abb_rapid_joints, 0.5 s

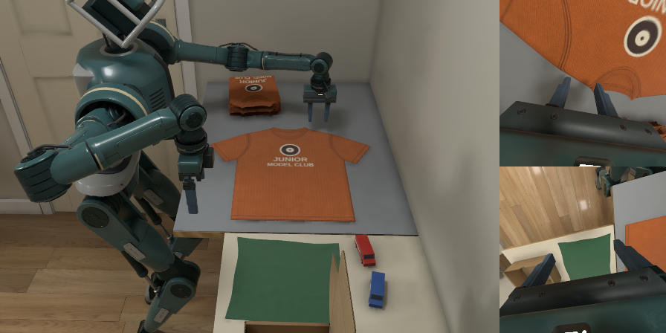R joints 38 106 -16 126 -66 100 -149, 278 -392 1077, 0 0 -100, 0 100 0, 110. L joints 69 24 -57 52 60 -96 -69, 611 253 873, 0 -1 -100, -100 0 0, 45. Torso joints 376. Base. Camera 449 -1235 1799, -4 79 -61, 100 4 -2
T_ROB_R: MoveAbsJ [37.7,105.7,-16.3,126.3,-66.2,99.9,-148.7], vmax, fine, tool0;
T_ROB_R: g_MoveTo 110.0;
T_ROB_L: MoveAbsJ [69.1,24.5,-56.7,52.2,60.4,-95.9,-69.5], vmax, fine, tool0;
T_ROB_L: g_MoveTo 44.7;
Set_torso [376.1];
Set_base [0.0,0.0,0.0];

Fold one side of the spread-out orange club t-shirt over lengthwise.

T_ROB_R: MoveAbsJ [42.6,97.3,-22.7,119.2,-69.8,99.4,-140.4], vmax, fine, tool0;
T_ROB_L: MoveAbsJ [69.1,24.4,-56.7,52.0,60.3,-95.9,-69.5], vmax, fine, tool0;
Set_base [-0.2,0.1,0.0];
